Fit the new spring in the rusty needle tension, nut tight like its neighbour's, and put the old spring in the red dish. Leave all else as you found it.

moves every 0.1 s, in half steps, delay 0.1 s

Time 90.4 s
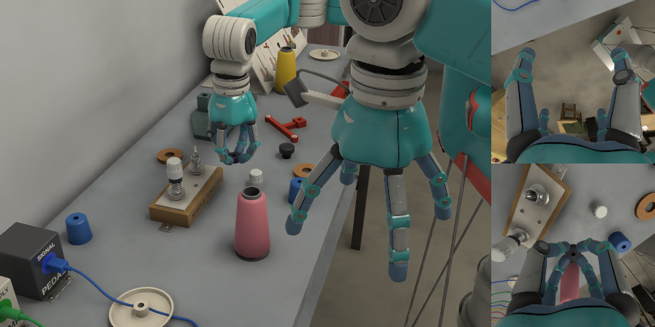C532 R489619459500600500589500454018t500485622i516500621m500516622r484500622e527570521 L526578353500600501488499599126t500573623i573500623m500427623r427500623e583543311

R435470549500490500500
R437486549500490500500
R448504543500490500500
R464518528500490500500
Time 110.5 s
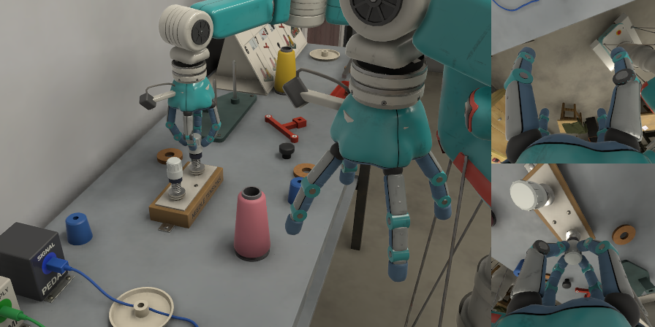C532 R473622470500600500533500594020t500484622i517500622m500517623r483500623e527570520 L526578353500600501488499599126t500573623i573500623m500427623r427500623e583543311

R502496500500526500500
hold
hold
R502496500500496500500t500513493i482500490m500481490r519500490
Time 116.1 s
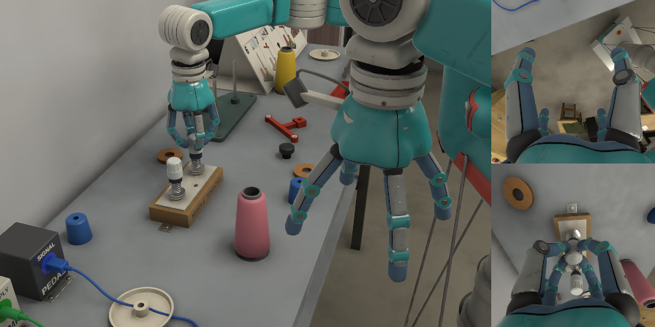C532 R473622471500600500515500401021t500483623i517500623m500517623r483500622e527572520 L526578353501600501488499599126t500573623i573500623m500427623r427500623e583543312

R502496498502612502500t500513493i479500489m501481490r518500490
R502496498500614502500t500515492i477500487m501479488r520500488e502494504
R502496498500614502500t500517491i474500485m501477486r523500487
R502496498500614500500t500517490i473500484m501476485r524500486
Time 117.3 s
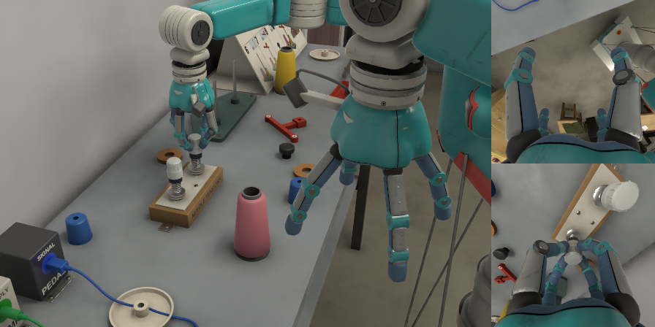C532 R473622470500600500428500570020t500484622i517500623m500517622r483500622e527571520 L526579353501600501488499599126t500573623i573500623m500427623r427500623e583543311

R502496500500612502500
R502496500500614502500t500514492i477500487m501479488r521500488
R502496500502614500500t500513493i480500489m501482490r518500490e500494496
R502496500502614500500t500513494m501482490
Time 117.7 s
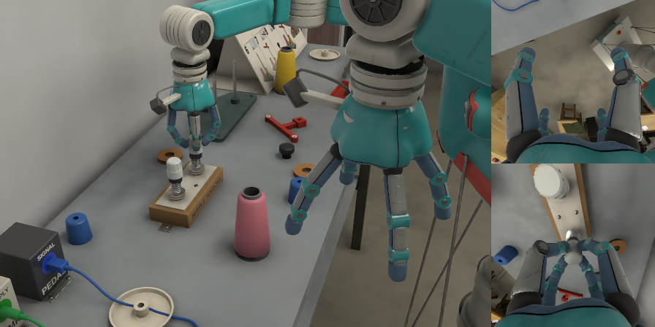C532 R473622470500600500503500600021t500483622i517500623m500517623r483500623e527571520 L526578353500600501488499599126t500573623i573500623m500427623r427500623e583543312

R502496500500606500500t500512494i481500490m501483491r517500491
R502498500500566500500t500513494i480500489m501481490r518500490
R502498500500524500500t500512494i481500490m501482491r517500491
Rm501482491
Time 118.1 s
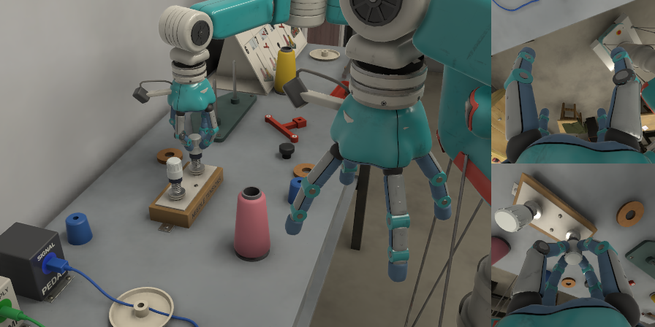C532 R473622470500600500551500586021t500483623i517500623m500517623r483500623e527571520 L526579353501600501488499599126t500573623i573500623m500427623r427500623e583543311

Rm501482491
R502496500500500500500t500509495i485500493m501486493r513500493
R502496500500498500500t500503499i495500498m500495498r505500498
R502498500500490500500t500499500i501500500m500501500r499500500
R502498500500452500500t500498500i502500500m500502500r498500500
R502498500500410500500t500497500i503500500m500503500r497500500
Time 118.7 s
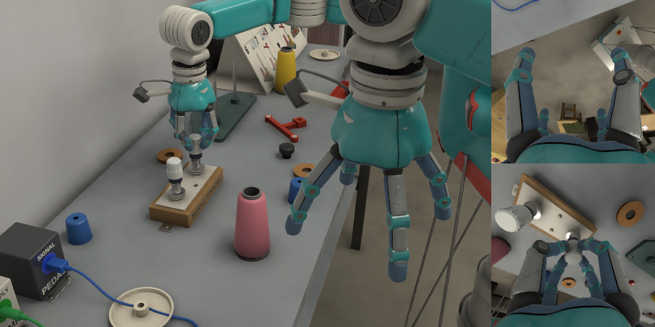C532 R473622470500600500545500589024t500482623i519500624m500519623r482500623e527571520 L526578353501600501488499599126t500573623i573500623m500427623r427500623e583543311

R502498500500390500500t500496500i504500500m500504500r496500500e500498500
R502498500500386500500t500496500i505500500m500504500r496500500
R500496500500386500500t500497500i503500500r496500500
R502496500500386498500t500498500
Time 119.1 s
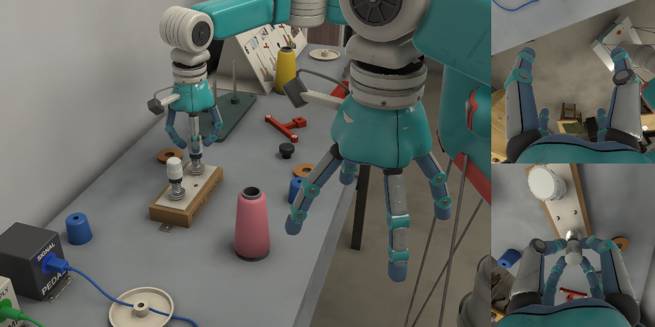C532 R473622470500600500468499595032t500478623i523500624m500523623r478500623e527571520 L526578353500600501488499599126t500573623i573500623m500427623r427500623e583543311

R502496502498386498500
R502498502498386500500e500496504
R502498502500386500500
R500496500500386500500
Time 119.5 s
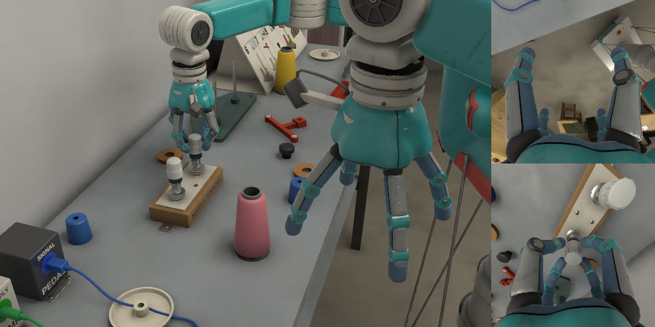C532 R473622470500600500408500540034t500476623i524500624m500524623r476500623e527571520 L526579353501600501488499599126t500573623i573500623m500427623r427500623e583543312

R500496498500386500500
R502496500500386500500
R502496500500386500500e500498500
R502498500498386498500
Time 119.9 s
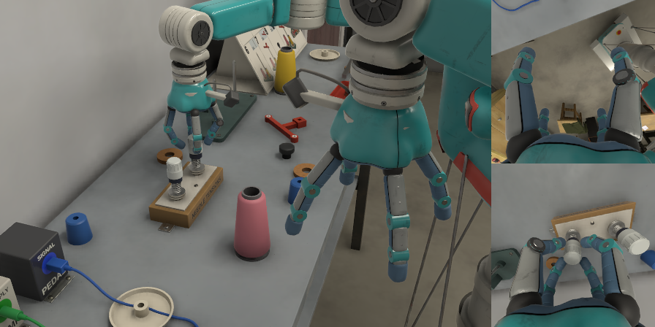C532 R473622470500600500409500458035t500476623i524500624m500524623r476500623e527572520 L526578353501600501488499599126t500573623i573500623m500427623r427500623e583543312

R502496500498388498500
R502498500500388500500
R502496500500386500500e500496498
R502498500500386500500
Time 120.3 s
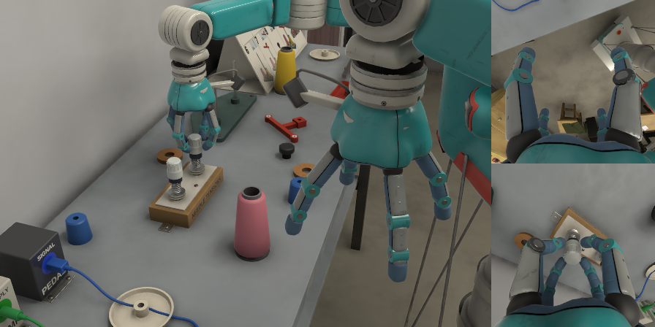C532 R473622470500600500470500405035t500476623i524500624m500524623r476500623e527572519 L526579353501600501488499599126t500573623i573500623m500427623r427500623e583543312

R502496500500386500500
R502498502500386500500
R502496500498386500500
R502496500498386500500e500498502
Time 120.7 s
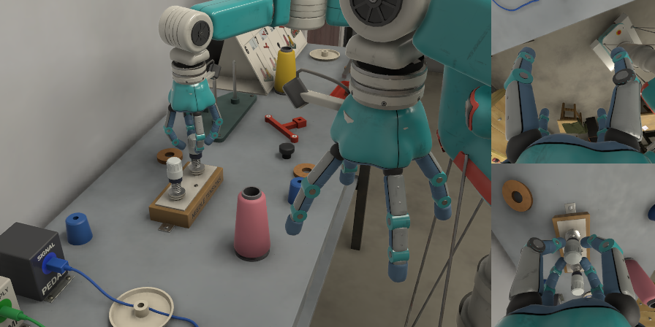C532 R473622470500600500550500414035t500476623i524500624m500524623r476500623e527573520 L526579353501600501488499599126t500573623i573500623m500427623r427500623e583543311

R502496502500386500500
R500496502500386500500
R502498500500386500500
R502498500500386500500
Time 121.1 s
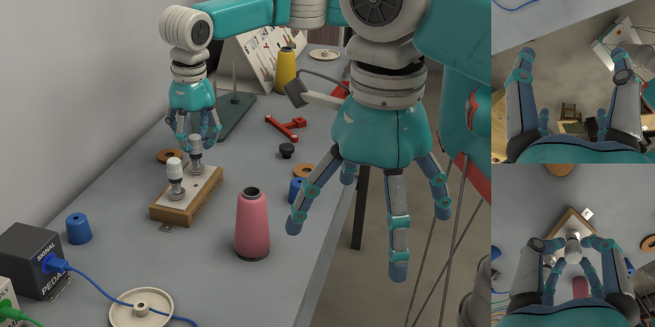C532 R473622470500600500598500480035t500476623i524500624m500524623r476500623e527573520 L526579353501600501488499599126t500573623i573500623m500427623r427500623e583543311

R502496500500386500500e500496500
R502496500498394500500
R502496500498432500500
R502498500500474500500
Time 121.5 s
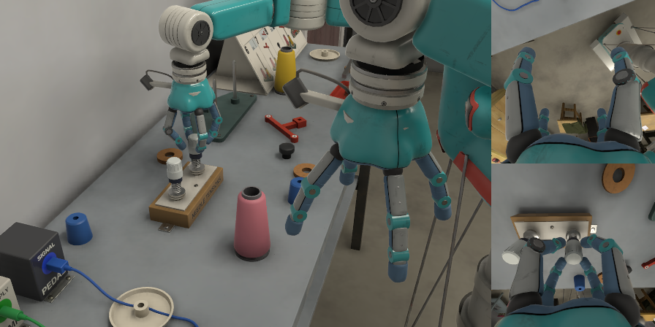C532 R473622470500600500584500554035t500476623i524500624m500524623r476500623e527573520 L526579353501600501488499599126t500573623i573500623m500427623r427500623e583543311

hold
hold
R502496502500502500500t500504500i495500499m500496500r504500500
R502498502500504500500t500505500i494500499m500495500
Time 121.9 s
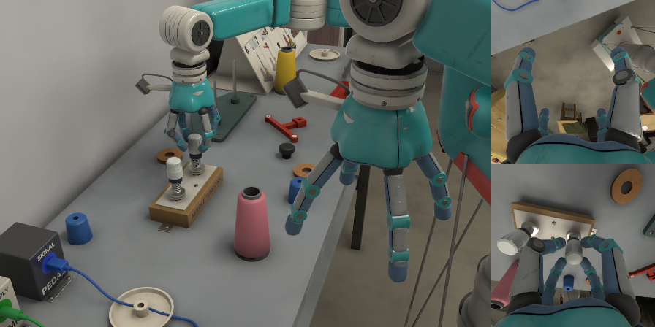C532 R473622470500600500581500558034t500476623i524500624m500524623r476500623e527573520 L526578353500600501488499599126t500573623i573500623m500427623r427500623e583543311

Rt500505500i494500500r504500500
R502498500500504500500t500505500i495500500m500495500r504500500
R502496500500506500500t500505500i501500500m500495500r504500500
R502496500500514500500t500499500i501500500m500495500r504500500
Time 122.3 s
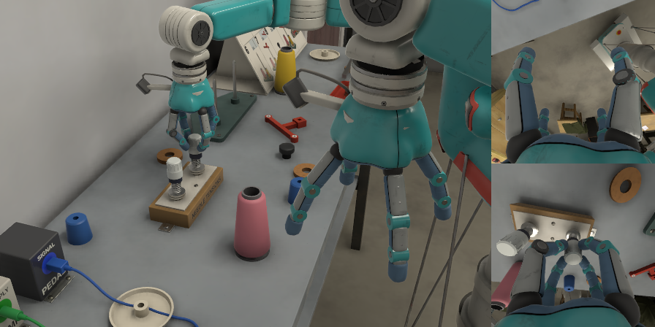C532 R473622470500600500583500556024t500481624i519500624m500519623r481500623e527573520 L526578353501600501488499599126t500573623i573500623m500427623r427500623e583543312

R502498500500550500500t500499499m500500499r505500500
R502498500500590500500t500508496i489500496m500490495r509500496
R500498500500610502500t500516493i480500490m500481490r517500491e500496502
R500496500502612502500i480500490m500481490r517500490
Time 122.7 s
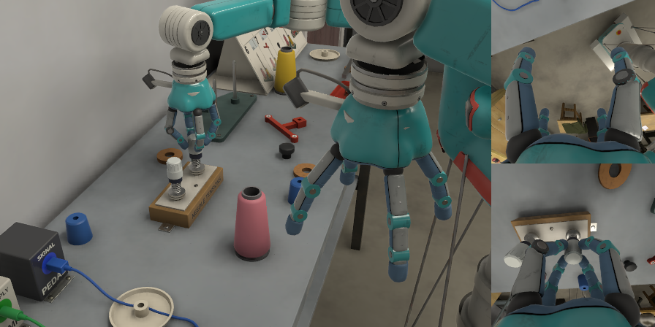C532 R473622470500600500599500514022t500482623i519500623m500518623r483500623e527573520 L526579353501600501488499599126t500573623i573500623m500427623r427500623e583543312

R502496500502614500500t500515493i480500489m500480489r518500490
R502496500500612500500t500516492i478500488m500478488r520500488
R502496500500614500500i477500487m500477487e502498502
R502496500500612500500t500518490i475500485m500475485r522500486
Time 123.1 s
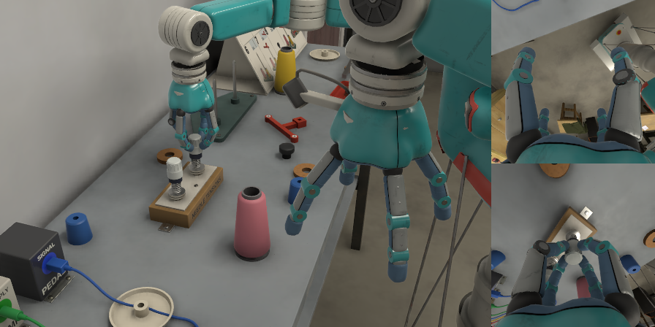C532 R473622470500600500577500436021t500483623i518500623m500517623r484500623e527572520 L526578353501600501488499599126t500573623i573500623m500427623r427500623e583543312

R502496500500612500500r523500486
R502496500500614502500i475500485
R502496500502614500500e502494498
R502496500500614500500
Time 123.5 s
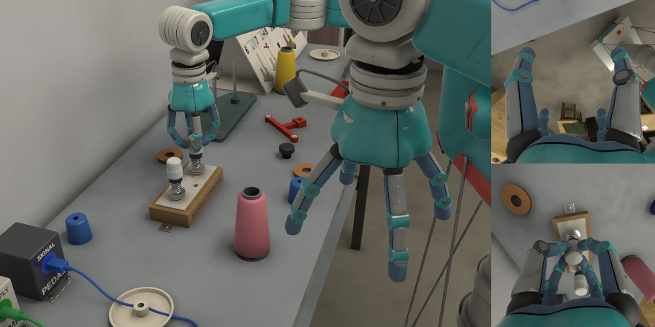C532 R473622470500600500505500400021t500483623i517500623m500517623r484500623e527572520 L526578353501600501488499599126t500573623i573500623m500427623r427500623e583543312

R504496500500612500500
R504496500500612502500
R502496498502614500500e500494496
R502496498500614500500
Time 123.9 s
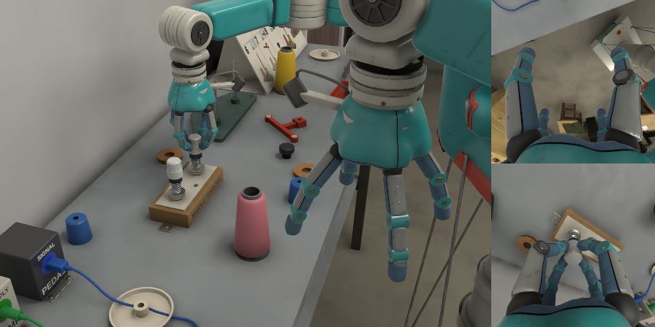C532 R473622471500600500430500429021t500483623i517500623m500517623r484500623e527572520 L526579353501600501488499599126t500573623i573500623m500427623r427500623e583543311

R502496498500614500500
R502496498500612502500
R502496498500612502500
R502496498500614502500e498496498
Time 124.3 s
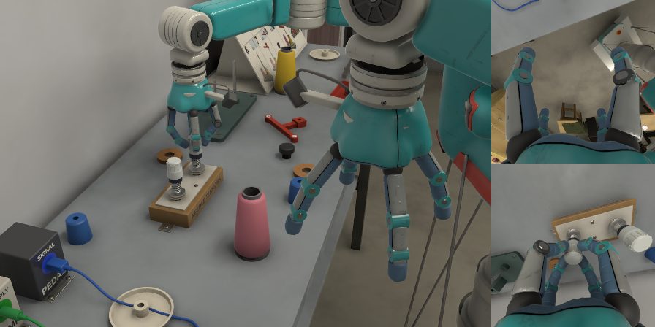C532 R473622471500600500400500504021t500483623i517500623m500517623r484500623e527572520 L526578353500600501488499599126t500573623i573500623m500427623r427500623e583543311

R502496498500614500500
R502496498500614500500
R502496498500612500500
R502496498500612502500e498494498
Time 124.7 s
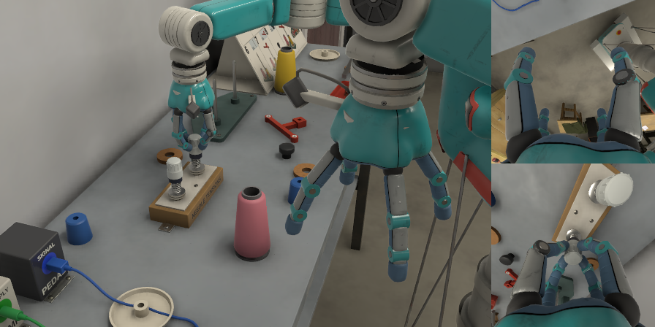C532 R473622471500600500436500577021t500483623i517500623m500517623r484500623e527572520 L526578353501600501488499599126t500573623i573500623m500427623r427500623e583543311

R502498498502612502500
R502496498500612500500
R502496500500614500500
R502498500500606500500
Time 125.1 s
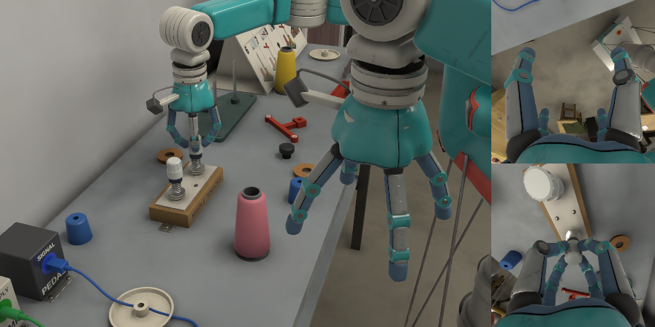C532 R473622470500600500512500599020t500483623i517500623m500517623r484500623e527571520 L526578353501600501488499599126t500573623i573500623m500427623r427500623e583543311

R502496500502568500500i475499485r523499485e502494500
R502496500500526500500
hold
hold
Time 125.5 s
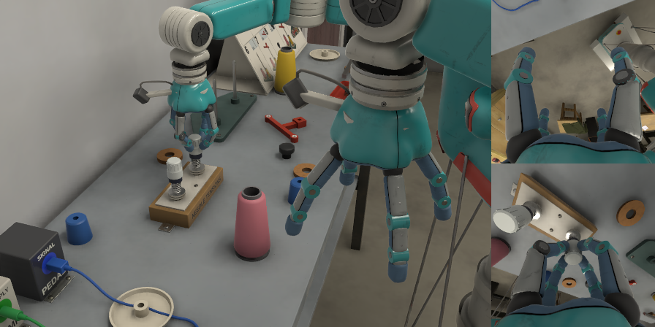C532 R473622470500600500551500586020t500483623i517500623m500517623r484500622e527571520 L526579353501600501488499599126t500573623i573500623m500427623r427500623e583543312

R502496500500498500500t500514493i480499490m500481490r518499490
R502496500502488500500t500505498i493500497m500493497r507500497
R502496500500450500500t500499500i501500500m500501500r499500500
R502498500500410500500t500498500i502500500m500502500r498500500
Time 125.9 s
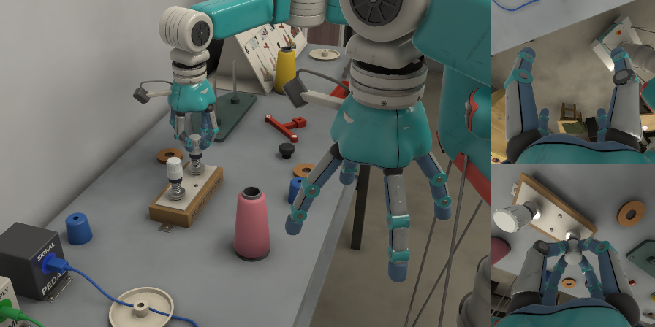C532 R473622470500600500544500590022t500483623i518500623m500518623r483500623e527571520 L526578353500600501488499599126t500573623i573500623m500427623r427500623e583543312

R502498500500392500500t500497500i503500500m500503500r497500500
R502498500500386500500t500496500i504500500m500504500r496500500e500500500
R500496500498386500500t500495500i504500500m500505500r495500500
R500496500498388500500t500497500m500503500
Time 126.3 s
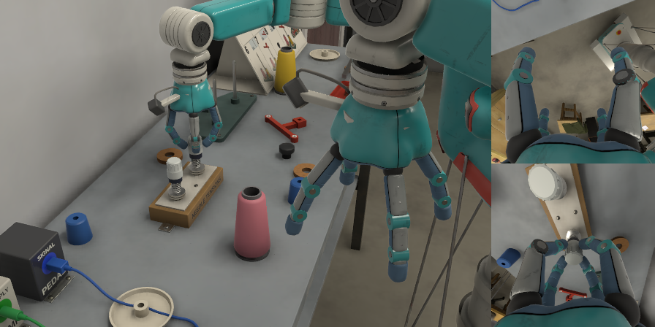C532 R473622470500600500467500594030t500479623i522500623m500521623r479500623e527571520 L526578353501600501488499599126t500573623i573500623m500427623r427500623e583543312

R502498500500386500500
R502498500500386500500e500500500
R502496500500386500500
R502494502500386500500
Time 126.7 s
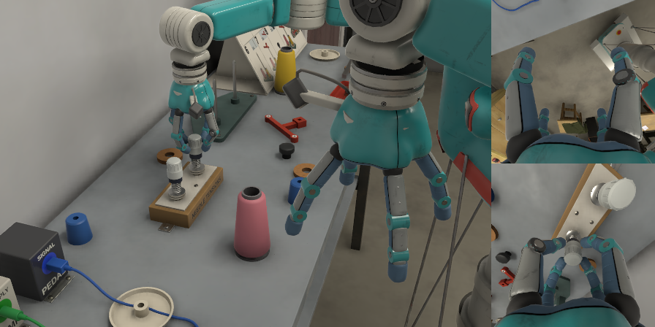C532 R473622470500600500408500540034t500476623i524500623m500524623r476500623e527572520 L526579353501600501488499599126t500573623i573500623m500427623r427500623e583543312

R502496502500384500500
R502498500500386498500e500498496
R502498500500388498500
R500496500500388500500
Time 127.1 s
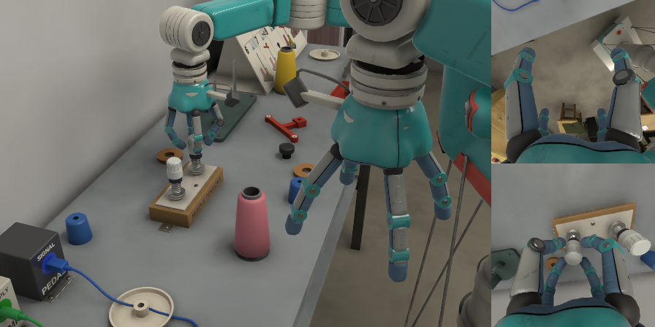C532 R473622470500600500409500458034t500476623i524500623m500524623r476500623e527572520 L526578353500600501488499599126t500573623i573500623m500427623r427500623e583543312

R502498500500386500500
R502496500498386500500e500500502
R502496500498386500500
R502496500500384500500
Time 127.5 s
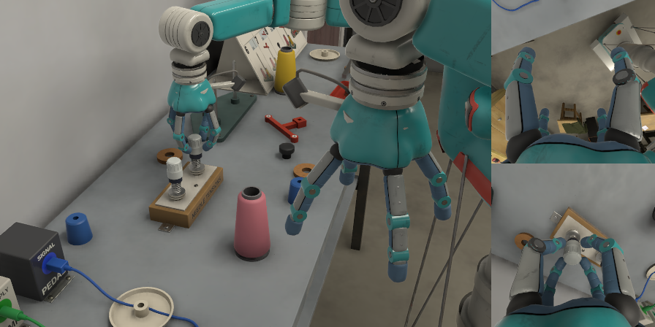C532 R473622470500600500470500405034t500476623i524500623m500524623r476500623e527572520 L526579353501600501488499599126t500573623i573500623m500427623r427500623e583543312

R502498500500386500500
R502496500500386500500e500496500
R502496502500386500500
R502496500500386500500
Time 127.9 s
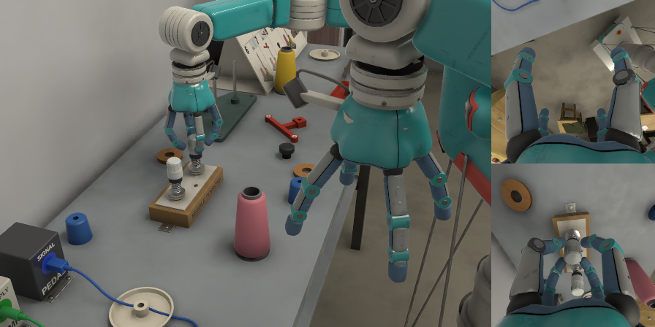C532 R473622470500600500551500414034t500476623i524500623m500524623r476500623e527572520 L526578353501600501488499599126t500573623i573500623m500427623r427500623e583543312

R502498500500386500500
R500496500500386500500
R502496500500386500500e500496500
R502496500498386500500
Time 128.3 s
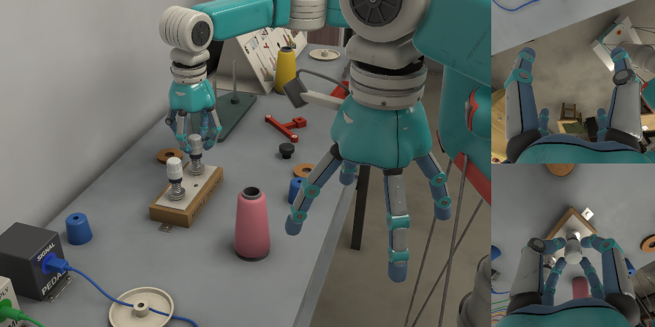C532 R473622470500600500598500480034t500476623i524500623m500524623r476500623e527573519 L526579353501600501488499599126t500573623i573500623m500427623r427500623e583543312

R502496502498386500500
R502498502500394500500
R502496500500432500500
R502496498500474500500
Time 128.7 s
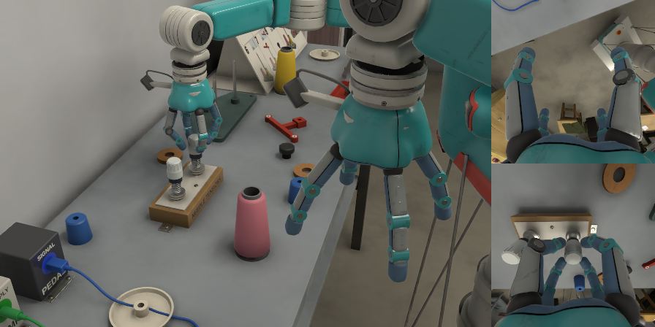C532 R473622470500600500584500554034t500476623i524500623m500524623r476500623e527573520 L526579353501600501488499599126t500573623i573500623m500427623r427500623e583543312

hold
hold
R502496500500502500500t500505500i495500500m500496500r504500500
Rm500495500r505500500
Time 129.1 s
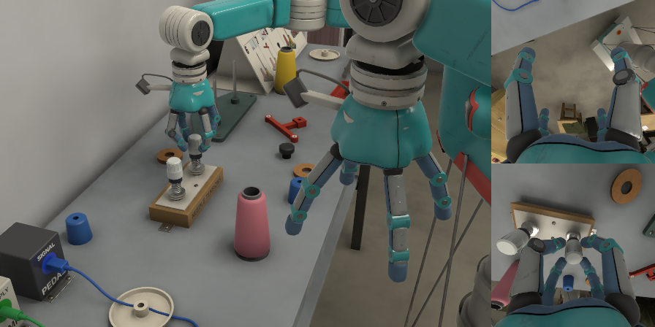C532 R473622470500600500581500558034t500477623i524500623m500524623r476500623e527573520 L526579353501600501488499599126t500573623i573500623m500427623r427500623e583543312

R502496500500502500500t500506500i495500500m500495500
R502496500500504500500t500505500i494500500m500495500r505500500
R502498500500506500500i494500500m500495500r505500500
R502498500500516500500t500500499i499500499m500499499r505500500
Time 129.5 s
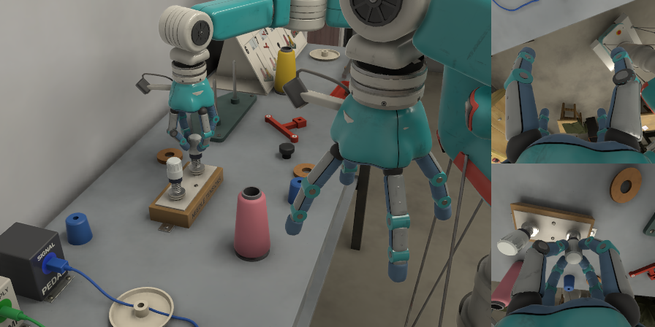C532 R473622470500600500583500556024t500482624i519500624m500519624r481500623e527573520 L526579353501600501488499599126t500573623i573500623m500427623r427500623e583543312

R502498500500552500500t500503498i496500498m500497498r502500499e500494500
R502498500500590500500t500510495i486500493m500487494r511500494
R502498502502608502500t500516492i477500488m500479489r518500489
R502498502500612500500t500515493i478500489m500480490r518500490
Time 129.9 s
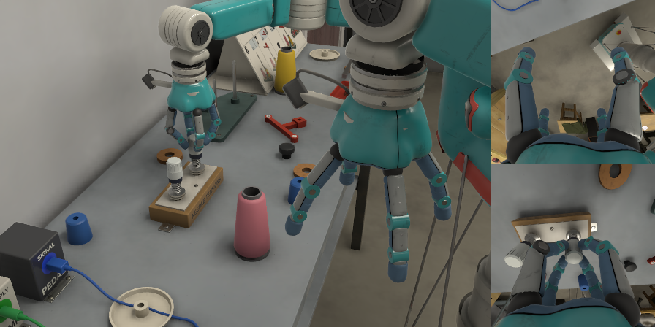C532 R473622470500600500599500514022t500483623i518500623m500518623r483500623e527572520 L526579353501600501488499599126t500573623i573500623m500427623r427500623e583543312

R502496500500614500500t500515493i478500489m500480490
R502496500502614500500t500514493i480500489m500481490r517500491e500494496
R502496500502614500500t500515493i479500489m500480490r518500491
R504498500500612502500t500516492i476500487m500478488r520500489
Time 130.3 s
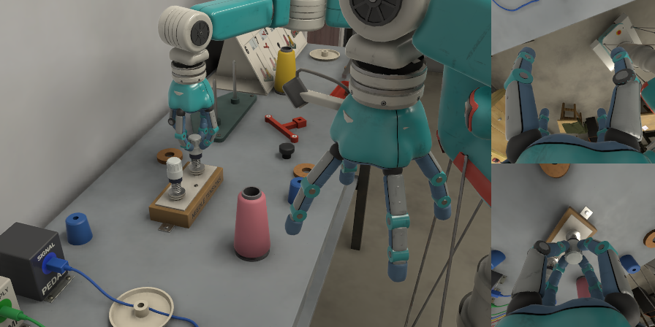C532 R473622470500600501577500436021t500483623i518500623m500517623r484500622e527572519 L526578353500600501488499599126t500573623i573500623m500427623r427500623e583543311

R504498500500614502500t500514493i480500489m500481490r517500491
R502498500500612500500t500515493i479500489m500480490r518500490e502498502
R502498500500612500500t500517491i477500487m500478488r521500488
R504498498500614500500t500518490i474500485m500476486r523500486
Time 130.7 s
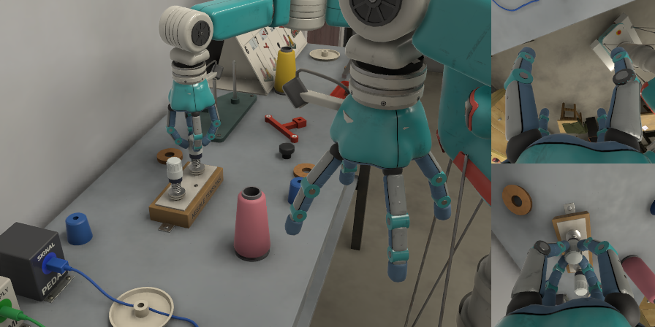C532 R473622471500600500505500400021t500483623i517500623m500517623r484500623e527572520 L526579353501600501488499599126t500573623i573500623m500427623r427500623e583543311

R502498498500614500500t500516491i477500487m500478488r521500488
R502498498500612500500t500518490i475500485m500476486r523500486e498496496
R502498498500612500500t500519489i473500484m500475485r524500485
R502498498500612500500
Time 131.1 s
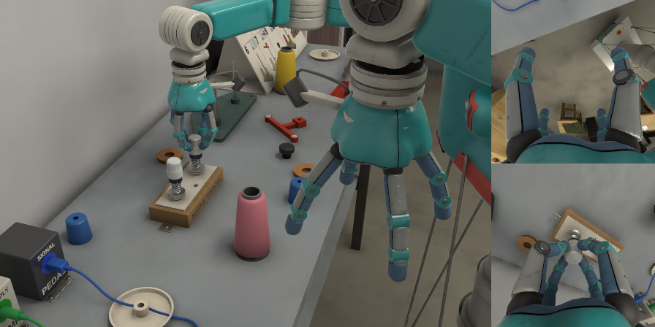C532 R473622471500600500430500429020t500484623i517500623m500517623r484500622e527572520 L527579353500600501488499599126t500573623i573500623m500427623r427500623e583543312

R502498498500614502500
R502498498502614502500
R502498498500614500500e498494496
R502498498500612500500
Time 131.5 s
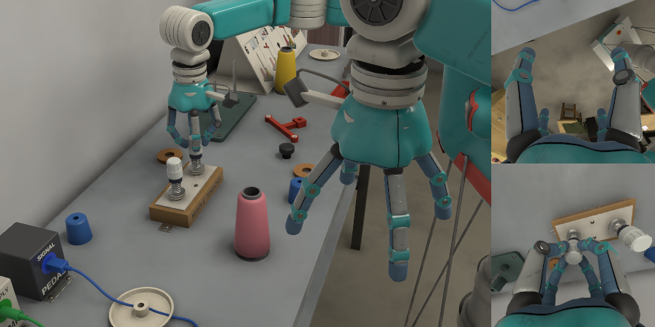C532 R473622471500600500400500504020t500484623i517500623m500517623r484500622e527572520 L527578353500600501488499599126t500573623i573500623m500427623r427500623e583543312

R502498498500612502500
R502498498500612502500
R500498498500612500500
R500498500500614500500e498496496
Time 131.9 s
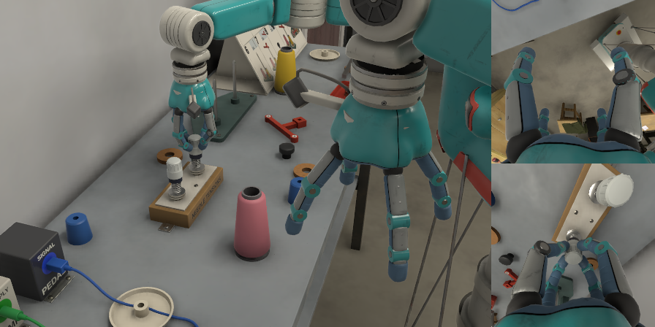C532 R473622470500600500435500576020t500484623i517500623m500517623r484500622e527572520 L526578353501600501488499599126t500573623i573500623m500427623r427500623e583543312

R500498500502614500500
R500498500502614500500
R502498500500614500500
R502498500500604502500e500494502
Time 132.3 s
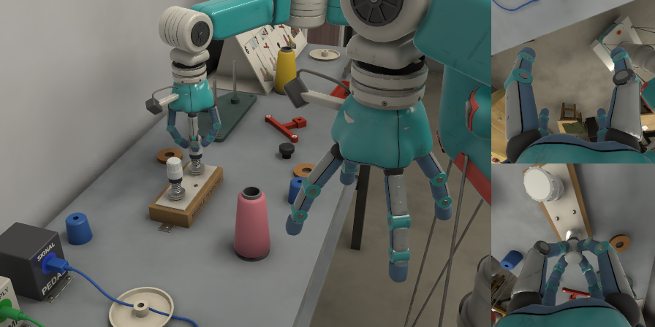C532 R473622470500600500513500599020t500484623i517500623m500517623r484500622e527571520 L527578353501600501488499599126t500573623i573500623m500427623r427500623e583543312

R502498500500566502500t500516492i477500487m500478488r521500488
R502498500500526500500t500518490i475500485m500476486r523500486
Rt500513494i480500490m500481491r517500491
hold
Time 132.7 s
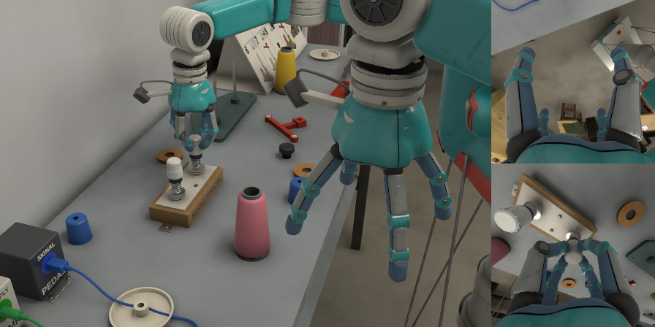C532 R473622470500600500551500586020t500484623i517500623m500517623r484500622e527570520 L526578353500600501488499599126t500573623i573500623m500427623r427500623e583543312

Rt500511495i484500492m500485493r514500493
R502498500500498500500t500504498i494500498m500494498r505500498
R502498500500488500500t500499500i501500500m500501500r499500500
R502498500500452500500t500498500i502500500m500502500r498500500
R502498500500416500500t500497500i503500500m500503500r497500500
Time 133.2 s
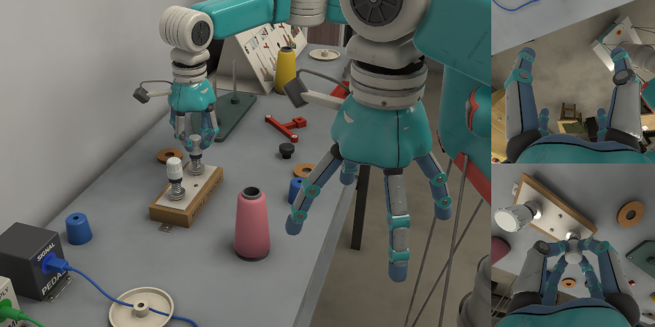C532 R473622470500600500544500590024t500482624i519500624m500519624r482500623e527571520 L526578353501600501488499599126t500573623i573500623m500427623r427500623e583543311

R502498500500398500500t500496499i503500499m500504499r496500499
R500498500500394500500t500495499i505500499m500505499r495500500
R500496500500392500500t500496500i503500500m500503500
R502496502500394500500i502500500e500498502
